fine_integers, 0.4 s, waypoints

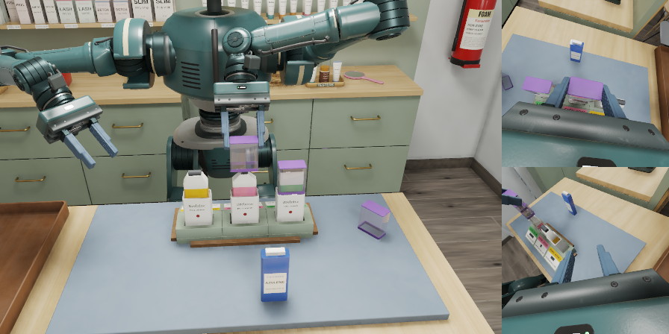R 435 -225 236, 49 61 -62, 79 -62 0, 43. L 424 55 249, 70 0 -72, 1 -100 0, 56. Base. Camera 1153 27 640, -85 5 -52, 6 100 0
43535,-22470,23616,-22762,-11063,-11061,4290,42449,5474,24926,29098,149,11833,5643,0,0,0

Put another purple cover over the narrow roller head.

43534,-22468,23617,-22761,-11063,-11062,4290,42479,5482,22742,29102,1,11624,5490,40,2,0
